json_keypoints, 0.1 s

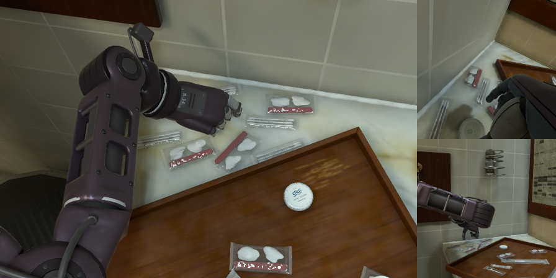R 513 -216 50, 23 23 -95, 71 -71 0, 41, tips 13 2 104, 13 76 105, 5 36 63, -8 34 56, -18 33 50. Camera 354 -554 688, 18 42 -89, 85 -53 -8
{"arm": {"points": [484.6, -243.3, 163.3, 490.8, -194.2, 49.7, 534.3, -237.6, 49.9], "thumb": [12.8, 2.3, 104.2], "index": [12.9, 76.2, 104.9], "middle": [5.1, 36.4, 62.8], "ring": [-8.3, 33.9, 55.9], "little": [-17.5, 33.2, 49.7]}}

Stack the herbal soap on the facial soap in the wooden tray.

{"arm": {"points": [478.1, -244.9, 154.7, 484.0, -195.6, 41.2, 527.8, -239.1, 41.3], "thumb": [12.8, 2.2, 104.1], "index": [13.0, 75.8, 105.0], "middle": [5.1, 36.4, 63.1], "ring": [-8.4, 33.9, 56.1], "little": [-17.3, 33.2, 49.6]}}
